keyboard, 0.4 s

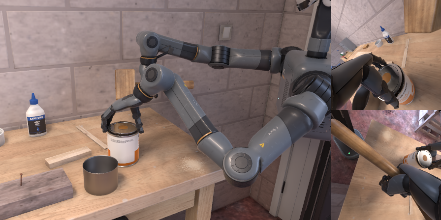R -43 391 1153, -9 82 56, 10 57 -82, 0, tips 37 64 102, 25 42 64, 6 40 64, -13 38 59. L -120 427 908, -4 100 4, 99 5 -13, 96, tips 17 12 122, 29 -106 123, 6 -105 125, -17 -100 121. Camera 551, 2 37 93, 100 -5 0

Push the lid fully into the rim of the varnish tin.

L> thumb 0 9 -3 index 0 -4 -2 middle 0 -6 0
